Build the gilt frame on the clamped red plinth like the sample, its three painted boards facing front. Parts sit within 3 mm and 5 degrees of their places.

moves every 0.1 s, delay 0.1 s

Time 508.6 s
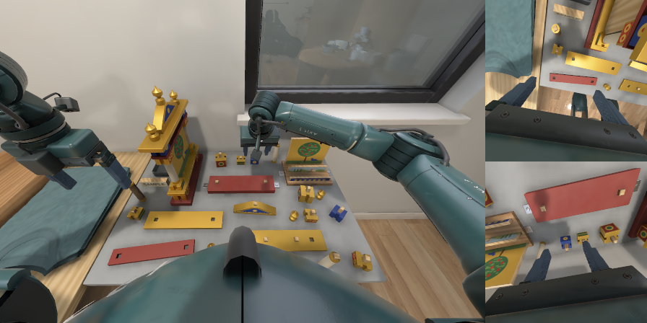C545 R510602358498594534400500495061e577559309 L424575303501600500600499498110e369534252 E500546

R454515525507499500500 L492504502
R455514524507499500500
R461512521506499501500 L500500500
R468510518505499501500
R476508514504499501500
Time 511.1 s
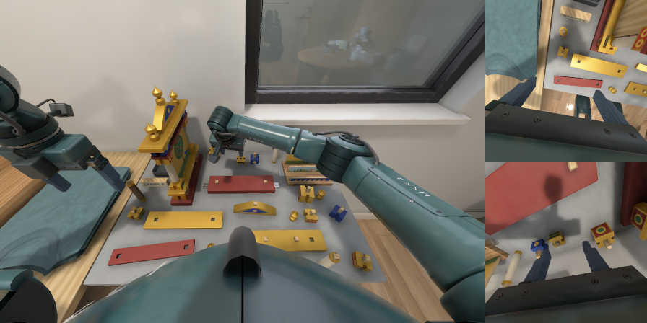C545 R497612366510592538404499526061e559562310 L421577304500600500600500499110e369535251 E500546

R527500484495517502500
R528500485495518502500
R527501485496518502500
R527501485496518502500e519510495
R527501484496518502500
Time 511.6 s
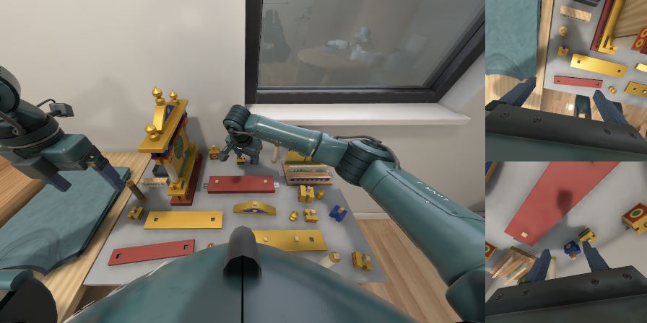C545 R511612357517595526418499557061e570566308 L421577304500600500600500499110e369535251 E500546

R527501484496518503500
R527500485496518504500e525500495
R527500485496518503500e527495495
R526500485497518503500e528491495
R526501484497518504500e528494493
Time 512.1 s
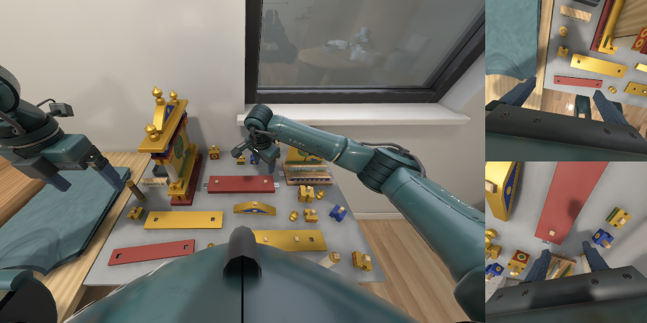C545 R526612349517598513442499581061e584566305 L421577304500600500600500499110e369535251 E500546

R526500485497518504500e528497490
R526500485498518504500e529494489
R525500485498518505500e529496487
R525500486498518505500e528499485
R526501486498518504500e527502483
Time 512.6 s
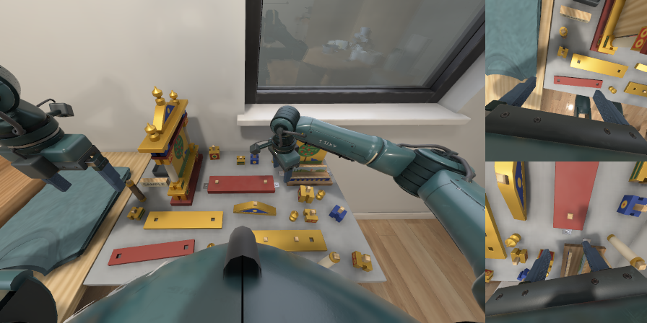C545 R540612340511599504472499596061e599564298 L421577304500600500600500498110e369535251 E500546

R525500486499517504500
R525500485499517505500
R525500486500517505500
R522501488500516504500
R518500490500513503500
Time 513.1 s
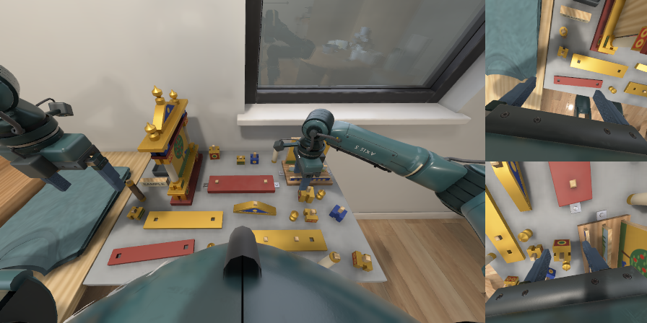C545 R554612332503600501505499600061e613564286 L421576304500600500600500499110e369535251 E500546

R514500493500510502500
R510500495500507502500
R505500497
hold
hold
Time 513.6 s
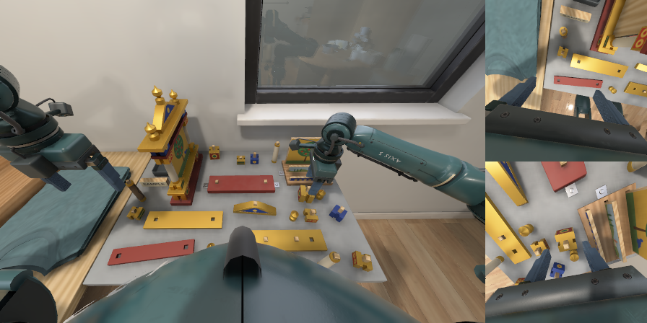C545 R559612329500600501519499598061e618564281 L421576304500600500600500499110e369535251 E500546

hold
hold
R500508500
R501517501
R501524501
R501526500
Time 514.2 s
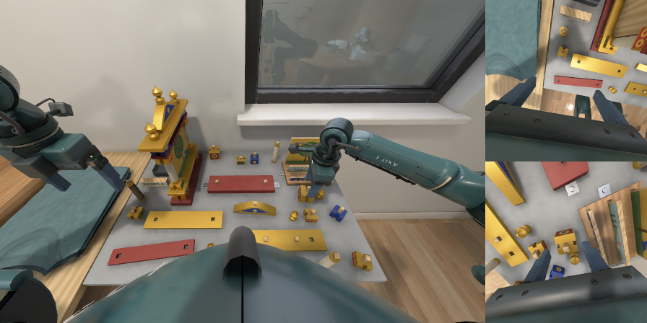C545 R559618329500600501518499598061e617566281 L421576304500600500600500498110e369535251 E500546

R501524500
R500520500
R500515500
R500511499
R500506500
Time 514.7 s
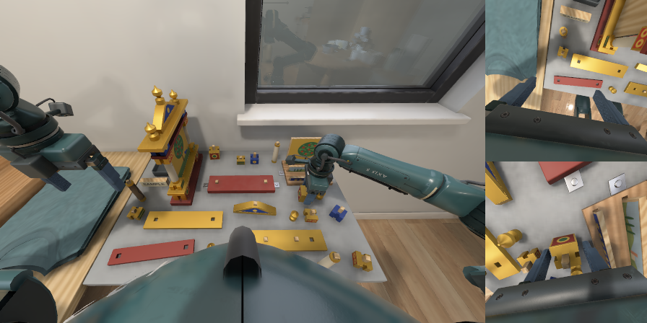C545 R560628329500600501518500598061e616569280 L421576304500600500600500498110e369535251 E500546

hold
hold
R500499500500500499472
hold
hold
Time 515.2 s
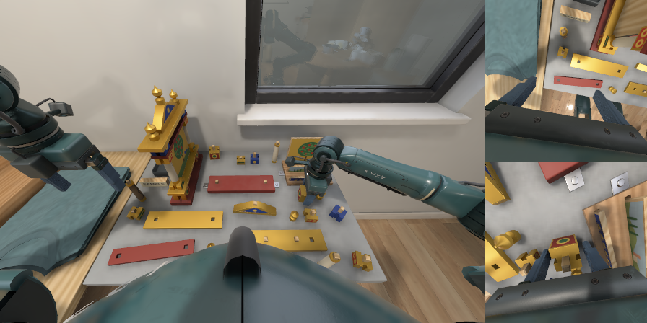C545 R559629329501600501518499598053e616570280 L421576304500600500600500499110e369535251 E500546

hold
hold
hold
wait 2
R499494501500503500500
R496488501500506500500
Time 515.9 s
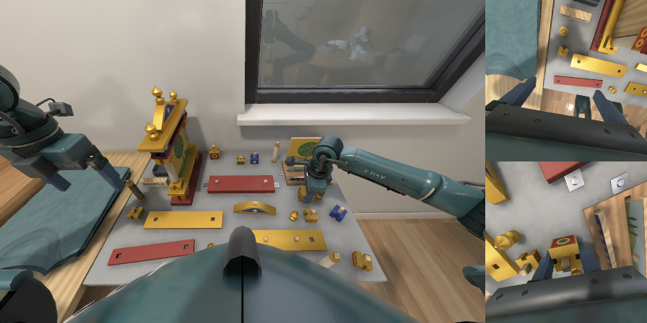C545 R559628329501600501520499598043e616569280 L421576304500600500600500499110e369535251 E500546

R488486502500510500500
R481487502500515500500
R476488503500518500500
R474490504500518500500
R472492505500519500500
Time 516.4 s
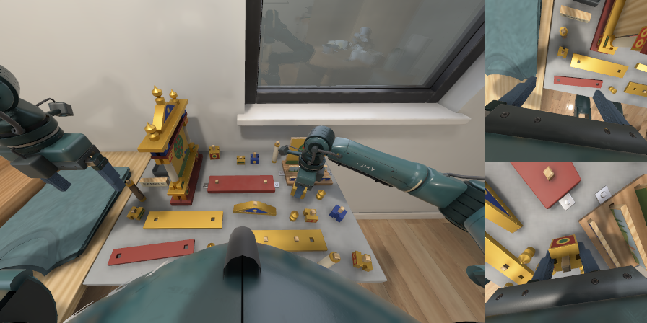C545 R549621331501600500546499589043e610570287 L421576304500600500600500499110e369535251 E500546

R472494505500519501500
R472495505500519501500
R472495504500519500500
R471495504501519500500
R471495505501519500500
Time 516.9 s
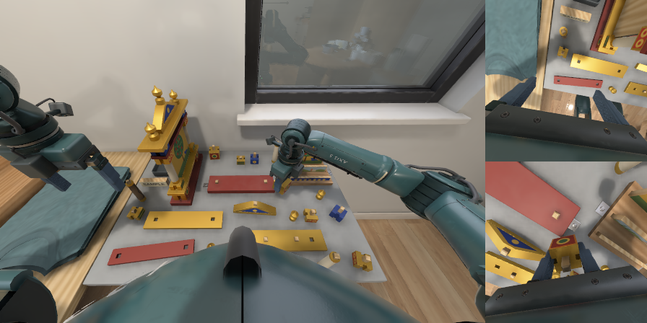C545 R534618334500600500574499567043e597573295 L421576304500600500600500499110e369535251 E500546

R471495505500519500500
R472495505500519500500
R472496504500519500500e476496512
R471496504500519500500e477492512
R471496505500519500500
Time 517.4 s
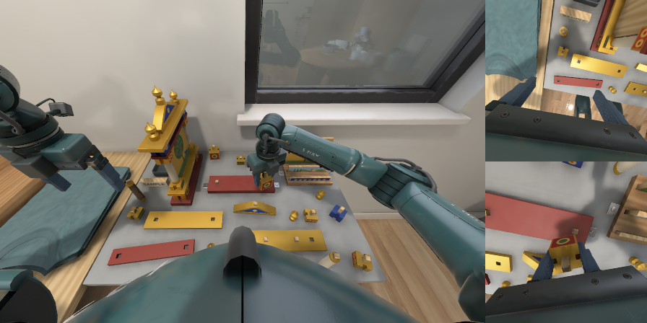C545 R518616336501600500593499536043e584573302 L421577304500600500600500499110e369535251 E500546

R471496505500519501500
R472495505501519501500
R472495504501518500500e475494508
R472496504500514500500e475489509
R469496505500509500500e472488508
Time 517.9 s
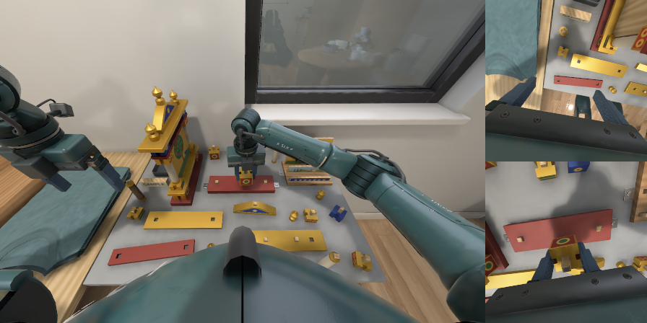C545 R503614339500600500600500504043e569570306 L421577304500600500600500499110e369535251 E500546

R461497507e462490506
R455499508e454492503
R457504507
R465509505
R479513504
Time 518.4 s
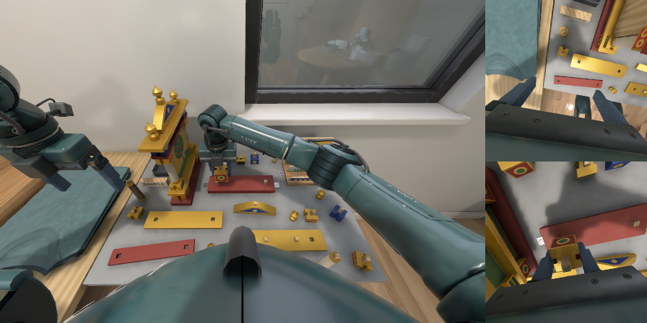C545 R482615343501600500600499500043e548566308 L421576304500600500600500499110e369535251 E500546

R491515502
R498510501
R500503500
hold
hold
R500500500500501500500
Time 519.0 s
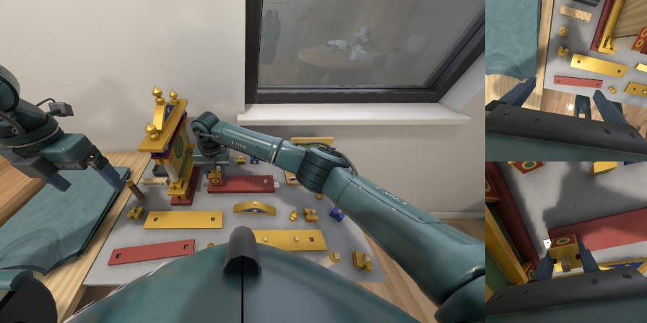C545 R479619343500600500600500501043e545567307 L421576304500600500600500498110e369535251 E500546

hold
hold
R500500500
R500502500
R499504500
R499505500500501500500
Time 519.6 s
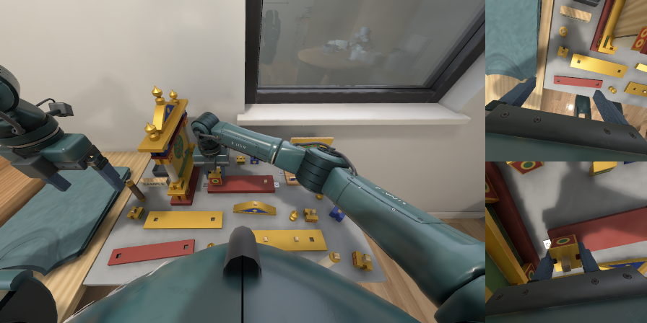C545 R479620343500600500600500500043e544567306 L421576304500600500600500499110e369535251 E500546

R500505500
R500505500
R500505500
R500505500
R500508500
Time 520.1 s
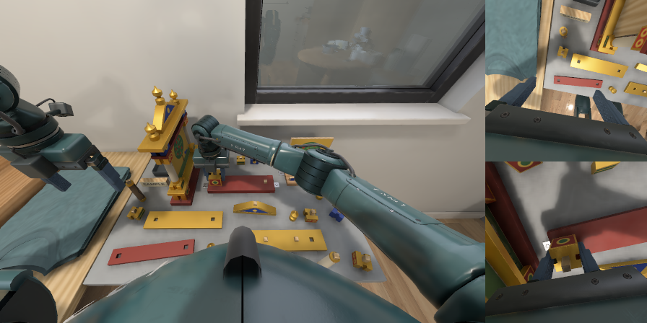C545 R479621344500600500600500499043e544568306 L421576304500600500600500499110e369535251 E500546

R500510500
R500501501
R500501500
hold
hold
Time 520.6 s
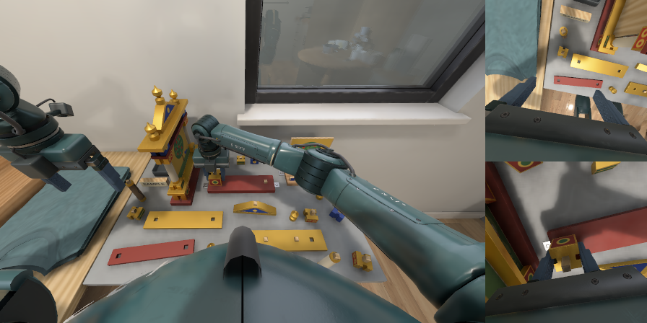C545 R479621343500600500600500499043e544568306 L421576304500600500600500499110e369535251 E500546

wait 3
R500502499
R500504499
R500506500
R500506500
R500504500
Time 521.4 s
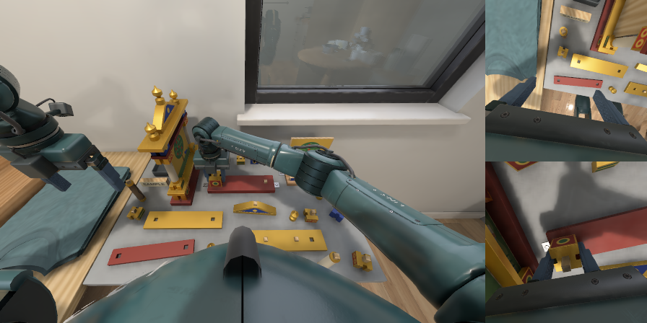C545 R479623343500600500600500499043e544569306 L421576304500600500600500498110e369535251 E500546

R500504500
R500504500
hold
hold
R500502500500500500513
R500501500
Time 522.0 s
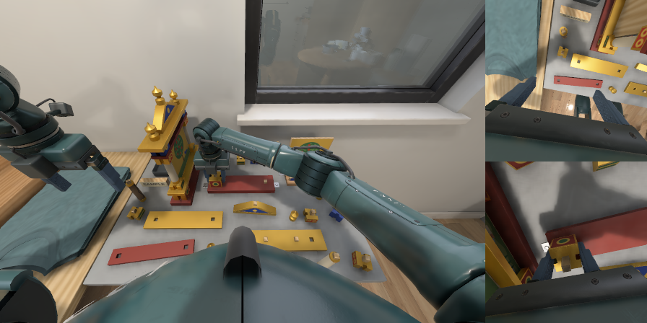C545 R479624343500600500600500499047e544569306 L421576304500600500600500498110e369535251 E500546

hold
hold
R500499500
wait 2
R500490500
R500479500
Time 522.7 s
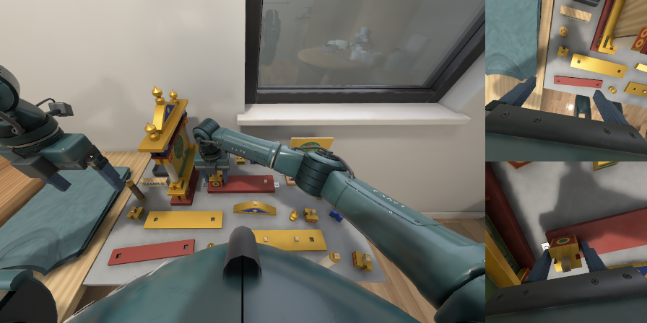C545 R479623343500600500600500499056e544568306 L421576304500600500600500499110e369535251 E500546

R500470500
R500467501501500500500
R499472507505499500500
R497480514509499500506
R496487524513498500500
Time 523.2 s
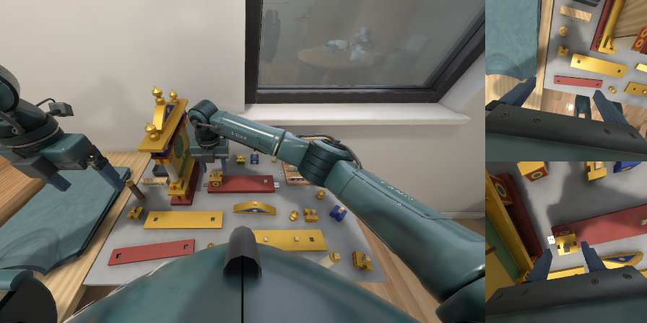C545 R479608345500600505600500500056e545561309 L421576304500600500600500499110e369535251 E500546

R495492532516498500500
R495495536517498500500
R494497537518498501500
R493498536518498501500
R493499536519498501500
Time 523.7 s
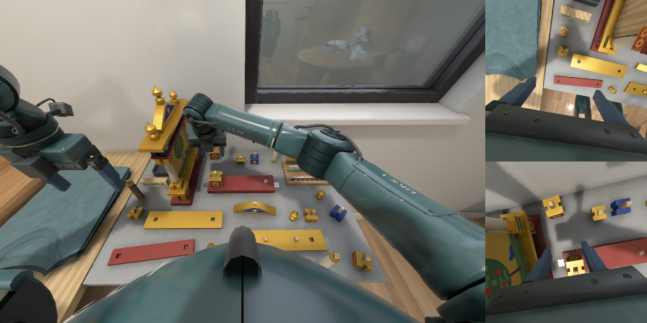C545 R476605363499594535600500503062e543557309 L421576304500600500600500499110e369535251 E500546

R494499536518497501500
R494499535518498501500
R495499530516498501500
R495499525513498502500
R497500519510499501500
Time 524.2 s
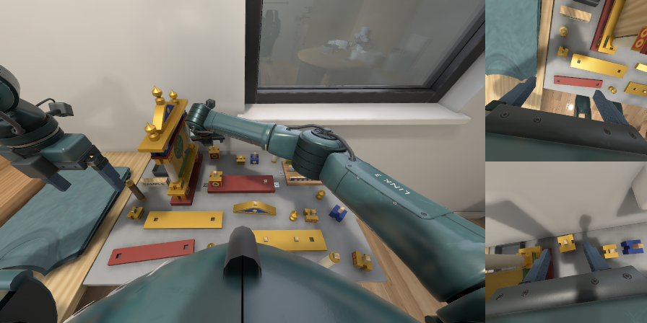C545 R473604381496578562600499507062e539557308 L421576304500600500600500498110e369535251 E500546

R497500513507499501500
R498499506
hold
hold
hold
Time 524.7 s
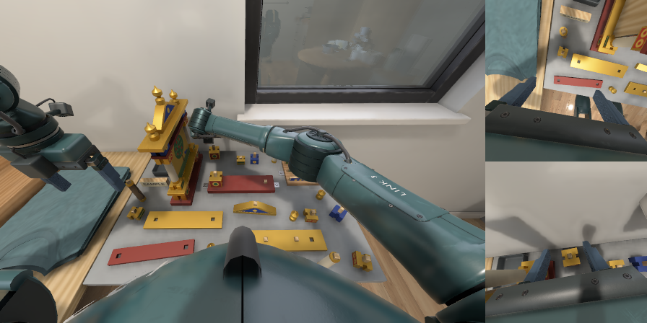C545 R472604386494573568600500508062e538558308 L421576304500600500600500498110e369535251 E500546

hold
R500503500 L500502500
R500509500e499511499 L500508500e500508500
R500515500e499518499 L500515500e500515500
R500516500e500518500 L500516500e500517500
R500510500e500511501 L500510500e500512500
R500504500
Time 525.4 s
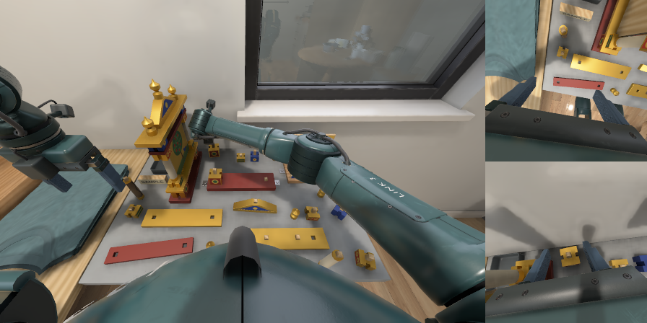C545 R472604386494573568600500508062e538559307 L421577304500600500600500499110e369535251 E500546

hold
hold
L500501500
hold
R500504500
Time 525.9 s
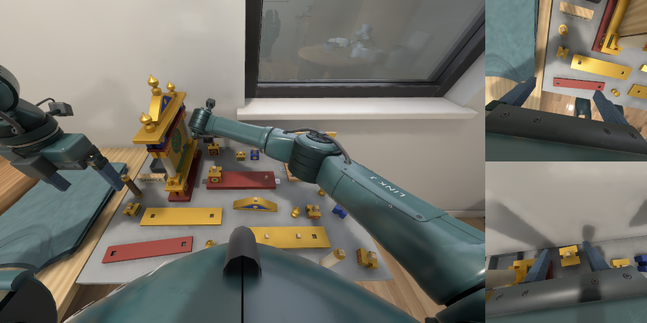C545 R472604386494573568600500508062e538558307 L421576304500600500600500498110e369535251 E500546

R500511500
R500519500
R500525500e495506497
R500525501e494504497
R500522501
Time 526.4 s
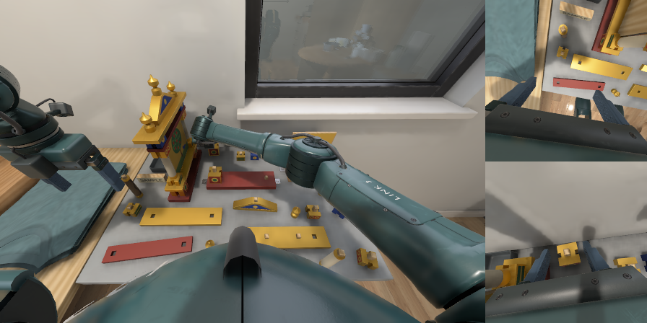C545 R472613386494573568600500508062e536561306 L421576304500600500600500498110e369535251 E500546

R500518500
R500513500
R500508500
R500504500
hold
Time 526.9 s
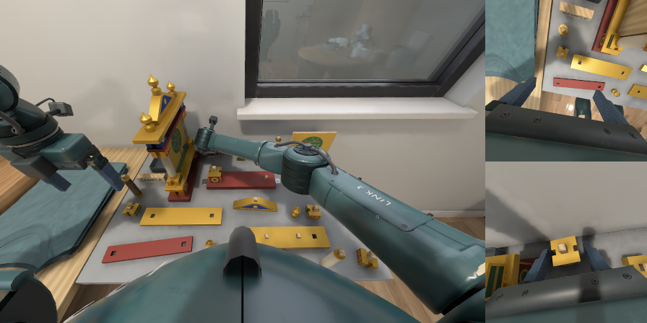C545 R472620386494573568600500508062e534564305 L421576304500600500600500499110e369535251 E500546

R500500500
R500500500500500500471
hold
hold
hold
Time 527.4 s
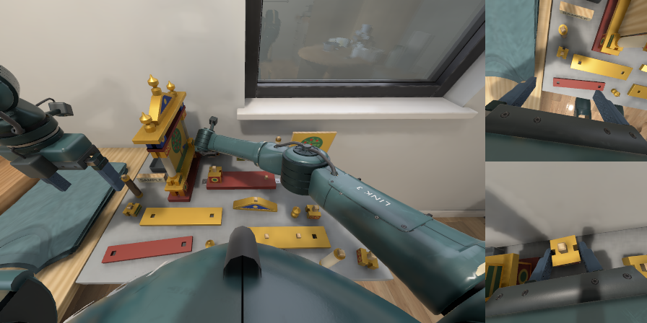C545 R472620386494573568600500509044e534564305 L421576304500600500600500498110e369535251 E500546

hold
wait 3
R501492499
R504483496
R512478489500501500500
R522478481
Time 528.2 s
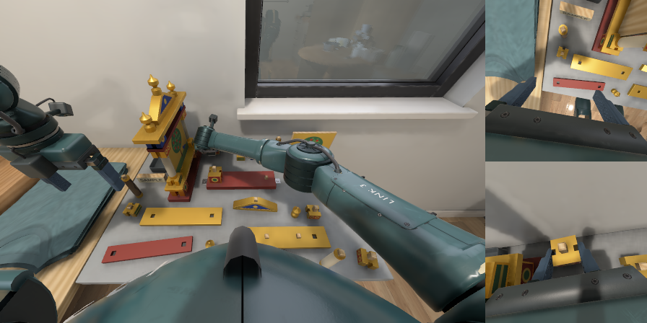C545 R473616384494573568600500508043e541562307 L421576304500600500600500498110e369535251 E500546

R531483474500502500500
R537489469
R539495467500502499500
R539499466500503499500
R538501466
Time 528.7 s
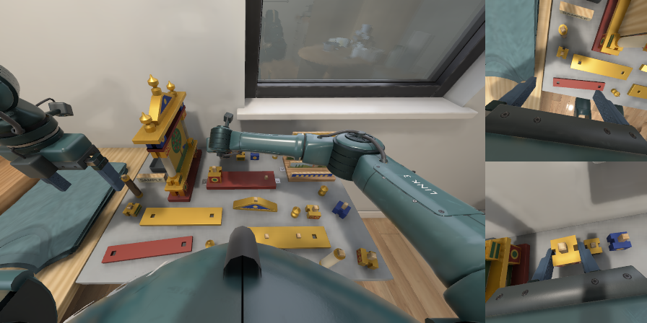C545 R491609369496572569600500505043e567561310 L421576304500600500600500498110e369535251 E500546

R539501466499502500500
R538501467499502500500
R536501469500502500500
R532501473500502500500
R527501477499502499500e524498491
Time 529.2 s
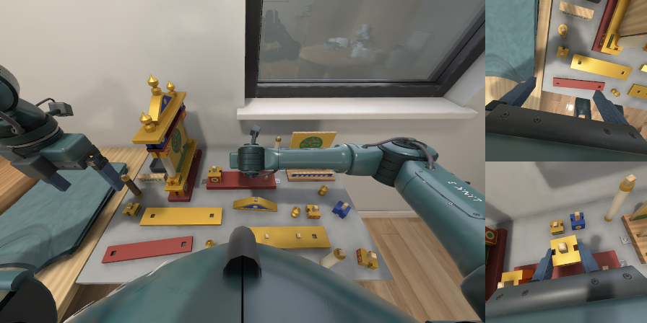C545 R511609351498572569600500502043e588562304 L421576304500600500600500499110e369535251 E500546

R519501483e517496494
R513501489500501500500
R507501494
hold
hold
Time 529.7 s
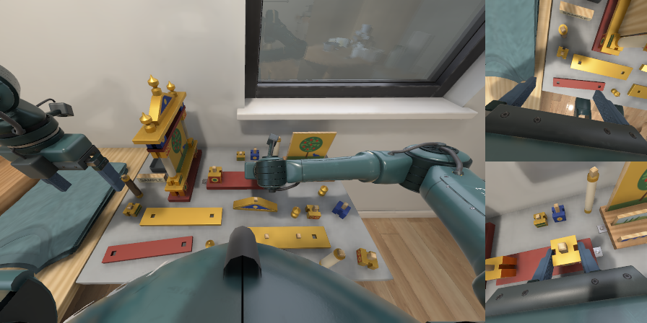C545 R519609344500573569600500500043e593561302 L421577304500600500600500499110e369535251 E500546

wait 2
R501500500
R503500500
R505500500
R506500500
R506501500
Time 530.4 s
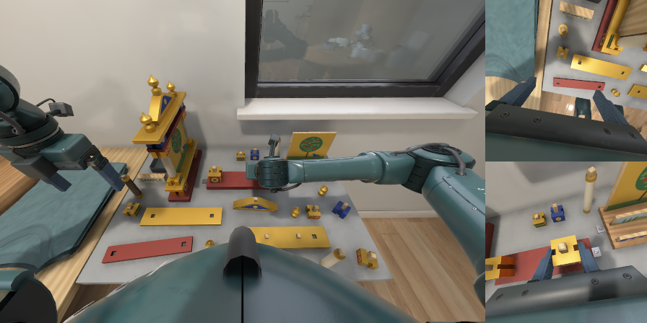C545 R520609344500573569600500500043e595561301 L421577304500600500600500498110e369535251 E500546

R506501500
R506500500
R506500500
R505501500
R505502500
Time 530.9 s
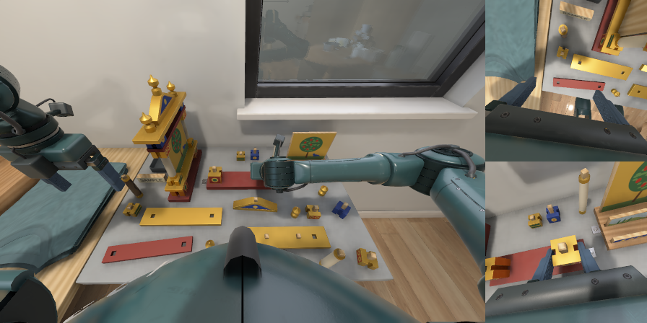C545 R523610344500573569600500500043e598561299 L421577304500600500600500498110e369535251 E500546

R504502500
R503504500
R502505500
R501505500
R500505500
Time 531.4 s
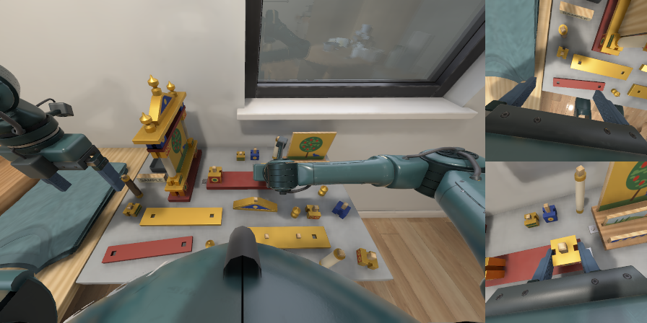C545 R525612344500573569600500500043e599562298 L421577304500600500600500498110e369535251 E500546

R500506500
R500506500
R500506500
R500505500
R500505500
